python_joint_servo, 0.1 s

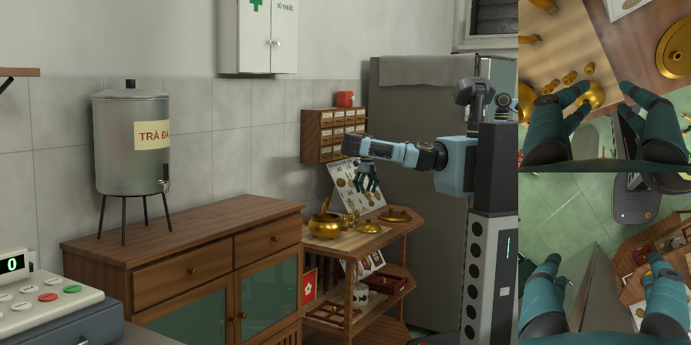R joints 46 103 6 137 139 -115 -36, 218 -300 371, 0 0 -100, 0 100 0, 112, tips 19 -66 131, 19 66 131, -19 66 131, -19 -66 131. L joints 107 60 -107 110 -83 85 -34, 450 248 175, 0 0 -100, 12 -99 0, 38, tips 19 27 131, 19 -27 131, -19 -27 131, -19 27 131. Torso joints 610. Base. Camera -1697 1624 676, 92 -36 -17, -37 -93 0
right.servo_j([0.806, 1.795, 0.107, 2.388, 2.425, -2.012, -0.636])
right.gripper.move(0.112)
right.move_thumb(0.019, -0.066, 0.131)
right.move_index(0.019, 0.066, 0.131)
right.move_middle(-0.019, 0.066, 0.131)
right.move_ring(-0.019, -0.066, 0.131)
left.servo_j([1.865, 1.041, -1.859, 1.920, -1.441, 1.486, -0.600])
left.gripper.move(0.038)
left.move_thumb(0.019, 0.027, 0.131)
left.move_index(0.019, -0.027, 0.131)
left.move_middle(-0.019, -0.027, 0.131)
left.move_ring(-0.019, 0.027, 0.131)
torso.move(0.610)
base.move(0.000, 0.000, 0.000)

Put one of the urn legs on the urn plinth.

right.servo_j([0.806, 1.794, 0.106, 2.389, 2.424, -2.012, -0.636])
left.servo_j([1.804, 1.127, -1.908, 1.950, -1.521, 1.414, -0.499])
left.move_thumb(0.019, 0.027, 0.130)
base.move(0.000, 0.000, -0.001)
